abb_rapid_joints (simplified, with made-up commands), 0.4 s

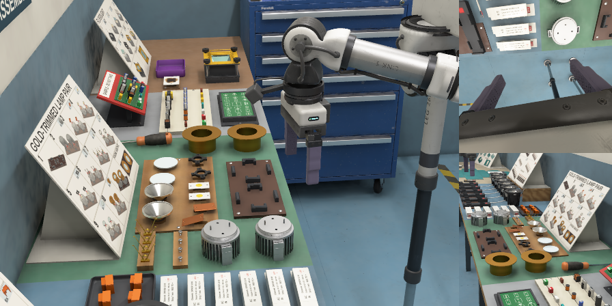R joints -90 99 72 116 74 102 152, 597 216 244, 0 0 -100, 0 -100 0, 110. Torso joints 595. Base. Camera 924 1159 741, -18 -88 -43, -98 22 -2
MoveAbsJ [-90.2,99.3,72.0,115.5,73.6,101.8,151.5], v10, fine, tool0;
g_MoveTo 110.0;
Set_torso [595.4];
Set_base [0.0,0.0,0.0];

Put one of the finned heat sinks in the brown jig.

MoveAbsJ [-90.5,99.3,71.8,115.7,73.4,101.9,151.5], v300, fine, tool0;
Set_base [40.2,-0.7,-5.9];
